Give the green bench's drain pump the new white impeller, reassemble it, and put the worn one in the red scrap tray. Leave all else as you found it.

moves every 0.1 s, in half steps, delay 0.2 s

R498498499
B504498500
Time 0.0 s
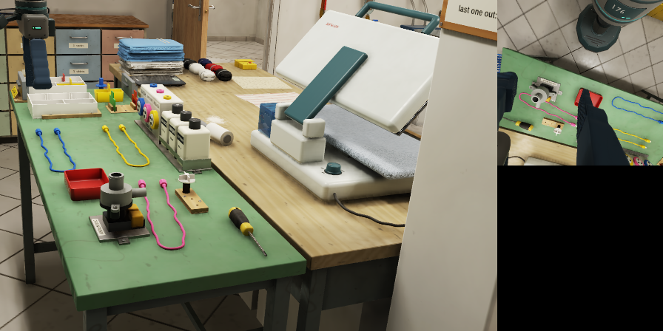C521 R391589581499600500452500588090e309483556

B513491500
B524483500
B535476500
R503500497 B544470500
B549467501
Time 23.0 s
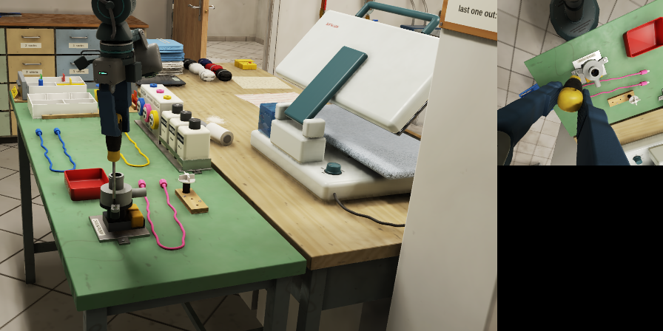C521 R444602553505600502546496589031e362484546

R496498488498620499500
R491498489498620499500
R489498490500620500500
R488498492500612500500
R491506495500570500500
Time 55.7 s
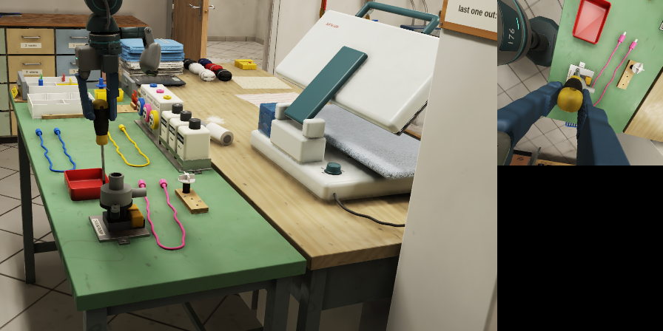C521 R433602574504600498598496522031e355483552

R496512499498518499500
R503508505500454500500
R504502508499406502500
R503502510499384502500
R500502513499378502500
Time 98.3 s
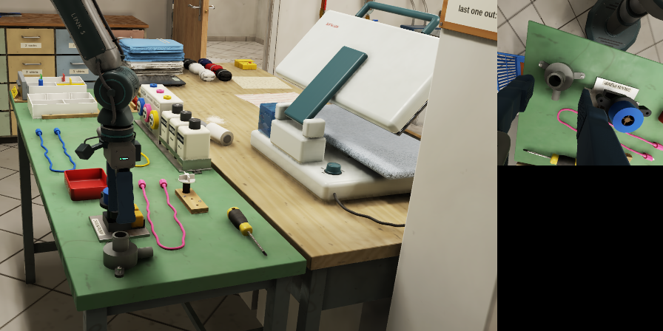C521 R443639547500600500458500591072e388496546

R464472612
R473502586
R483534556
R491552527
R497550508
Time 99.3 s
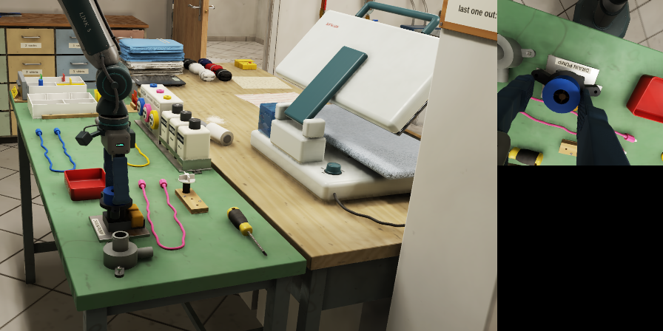C521 R436645572500600500458500591072e389498559

R500498500500500500460
hold
R498496499500500500460
R497496501500500500490
R497498501500500500490
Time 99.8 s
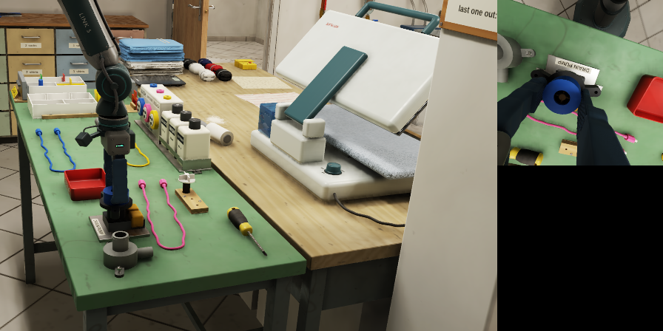C521 R436645572500600500458500591055e389498559

R497498501500500500490
hold
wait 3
R498482499
R497464501
R496450511
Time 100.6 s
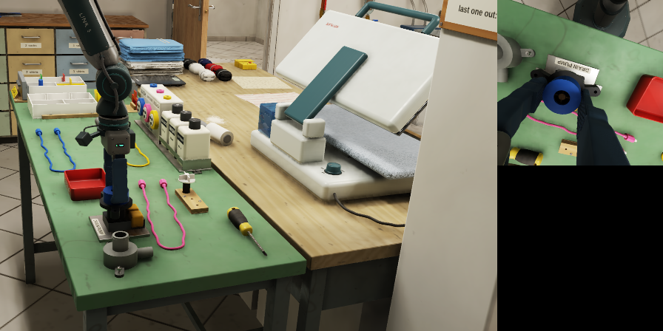C521 R436644572500600500458500591055e388497559

R497452528
R499476565
R499504601
R500532618
R501548616
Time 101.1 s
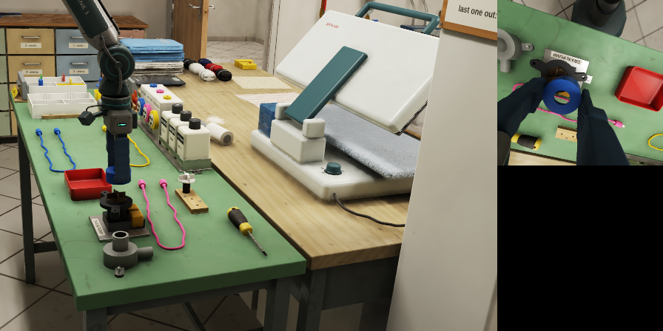C521 R436637585499600499458500591055e383495564

R500572599
R497588577
R499586546
R500570519
R499544502
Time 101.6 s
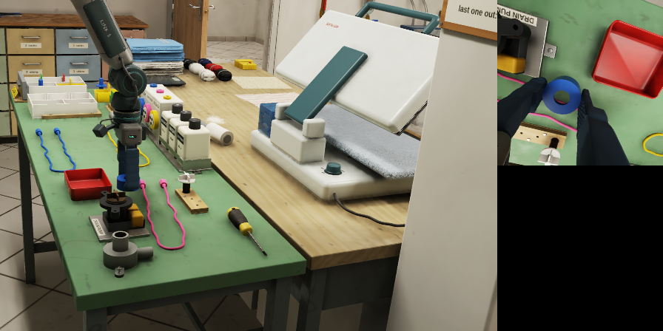C521 R436656608499600499458501591055e394509582

R497520497
R497504497
hold
hold
R500498500501500498514
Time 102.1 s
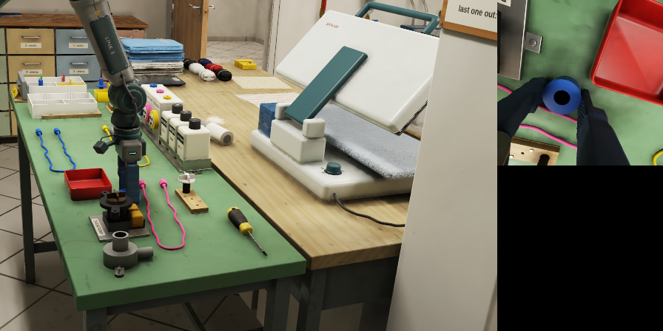C521 R436662609500600500458500591055e397513584

hold
hold
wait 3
R498496499
R497488503500500500489
R495466503
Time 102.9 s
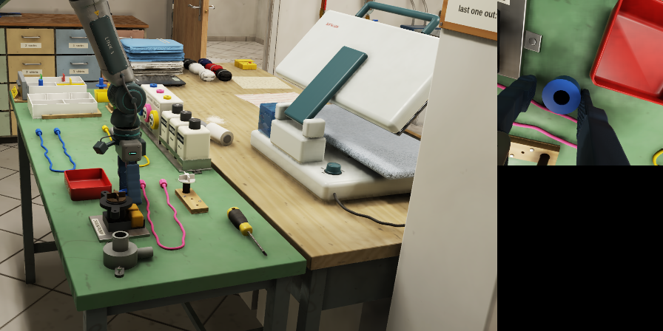C521 R436663609500600500458500591069e397513584

R496442499
R499422491
R500414481
R498416455
R498426425
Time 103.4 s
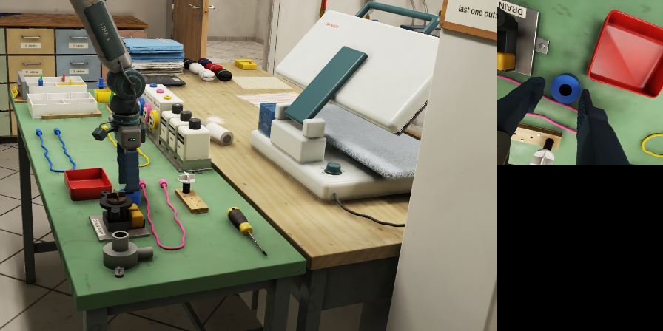C521 R436649608501600500458500591058e389503578

R499442403
R501460392
R499478390
R500492394
R500504420
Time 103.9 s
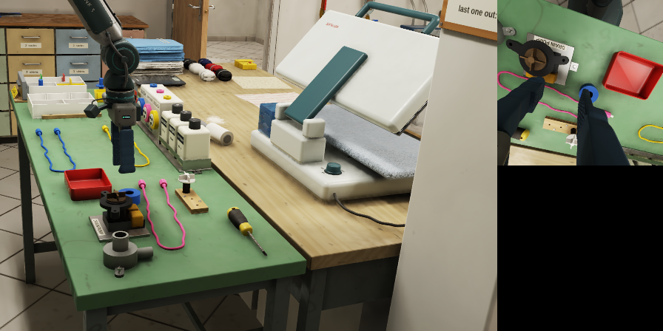C521 R436634586500600501458499591058e381493562

R500510449
R499508477
hold
hold
R496498501
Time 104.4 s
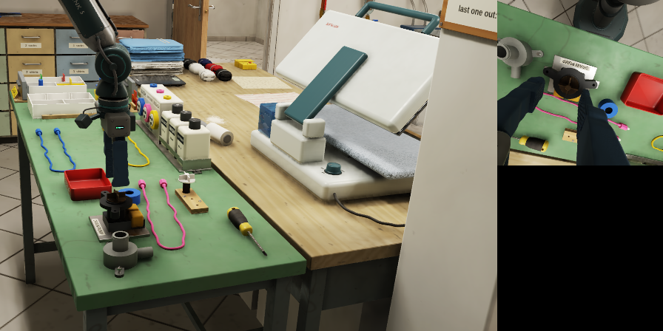C521 R437635571500600501458499591058e382493556

hold
hold
hold
R499512502
R499528502
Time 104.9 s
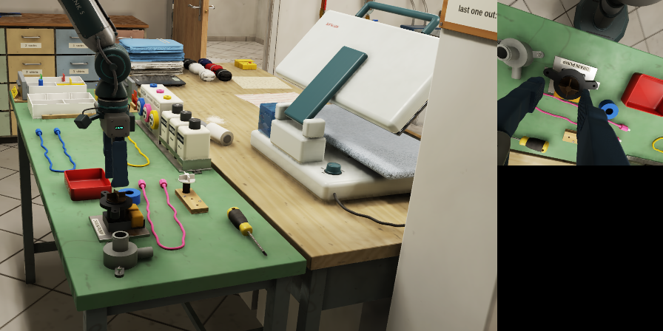C521 R436635571500600500458500591058e381493557

R500540500
R499540497
R497530495
R499516496
hold
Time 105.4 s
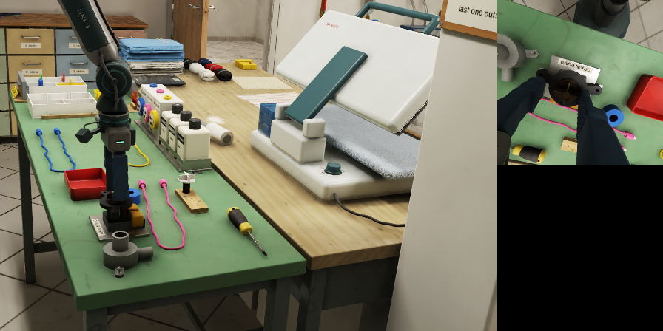C521 R437644571500600500458500591058e389498558

hold
R498496499500500500460
R498498499500500500460
R497498501500500500460
hold
R498498499500500500460
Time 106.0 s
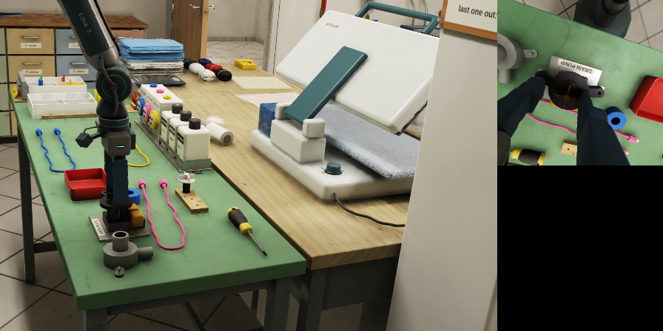C521 R437645570500600500458500591052e390498558

R498498499500500500490
R498498499500500500490
R497498501500500500490
hold
hold
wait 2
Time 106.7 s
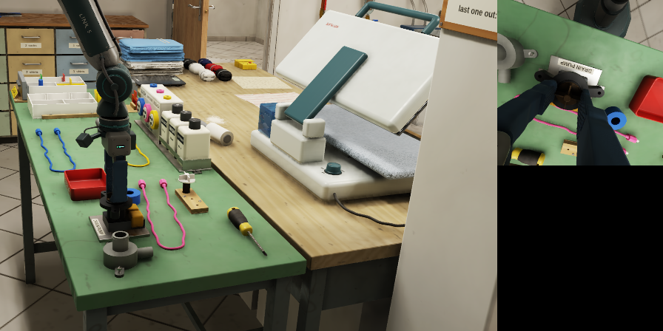C521 R437645570500600500458500591040e390498558

hold
R498484499
R498468499
R496448499
R495438503
R489442515
R478460533
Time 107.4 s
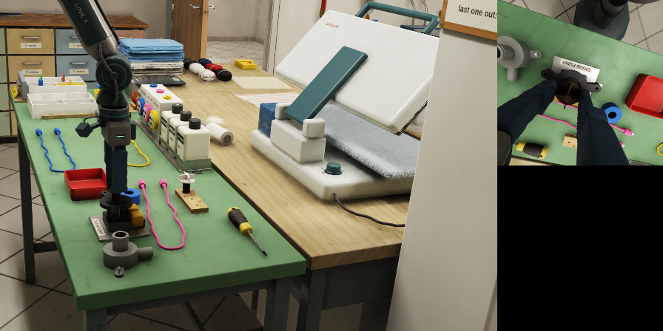C521 R437636570500600500458500591040e382493556

R464484562
R451502587
R443510601
R440512602
R438514601
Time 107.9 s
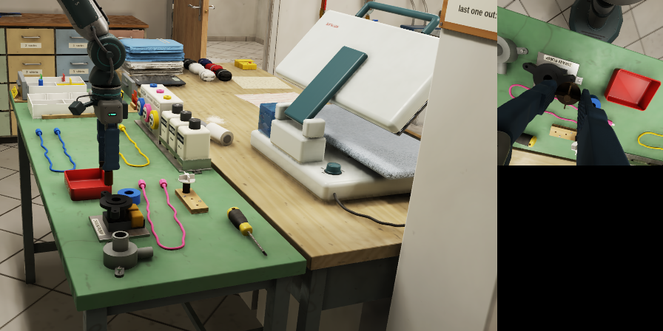C521 R427632588500600499458501591040e375491564

R441516600
R443518599
R445520593
R457518570
R473516543
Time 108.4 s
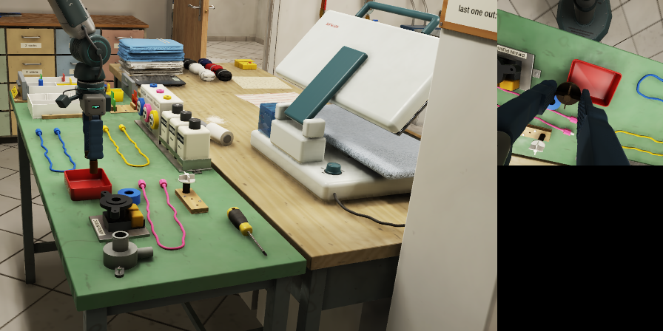C521 R411637614500600499458501591040e371493578

R489508520
R496502505
hold
hold
hold
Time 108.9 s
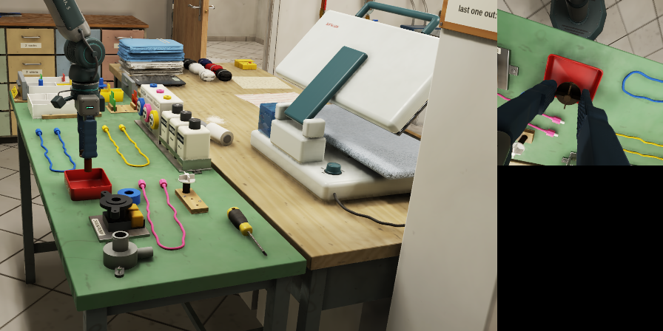C521 R408640620500600500458500591040e371495582

hold
hold
R501498496
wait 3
R499514497
R499530497
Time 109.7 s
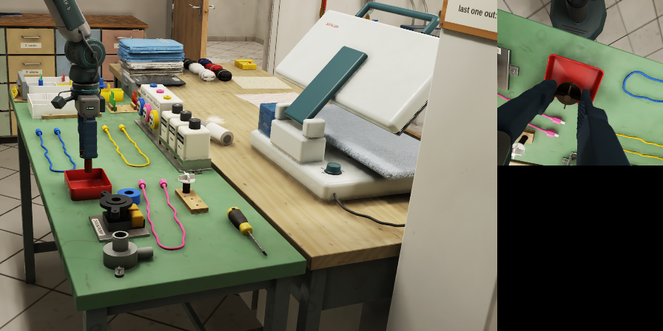C521 R408640620500600500458500591040e371495582

R501546498
R501550498
R499538497
R499520497
hold
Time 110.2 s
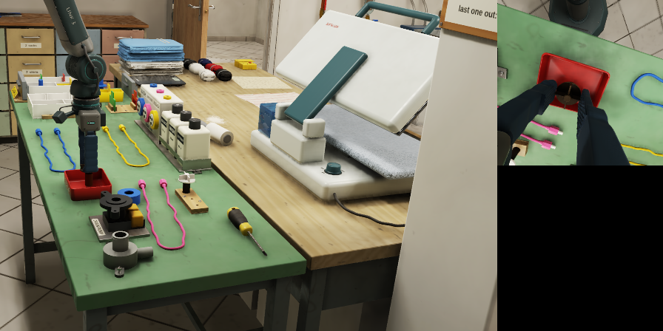C521 R408651620500600500458500591040e378501588

hold
R499500497500500500515
hold
hold
hold
hold
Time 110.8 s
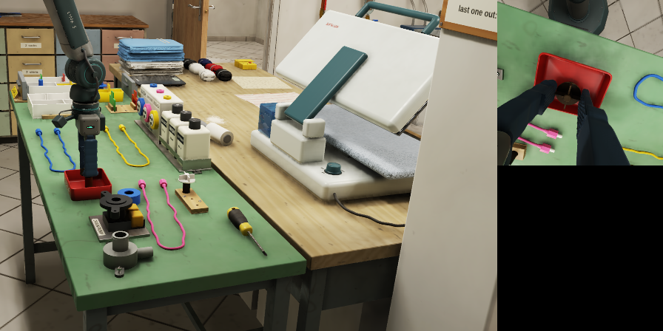C521 R408652620500600500458500591046e378502589

hold
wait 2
R497494501
R497486503500500500503
R499466502
R509448499
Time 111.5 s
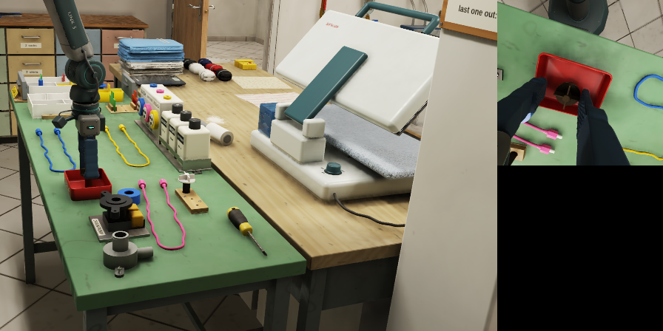C521 R408652620500600500458500591055e377501589

R533452496
R562470498
R592486502
R609492503
R614494501
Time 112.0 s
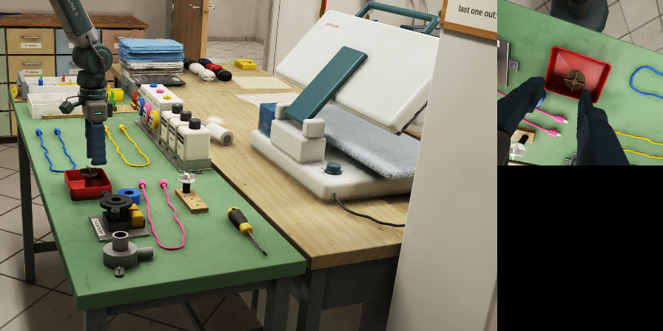C521 R417642621500600500458500591058e379500584

R614496499
R614496499
R616496501
R613494503
R605494502
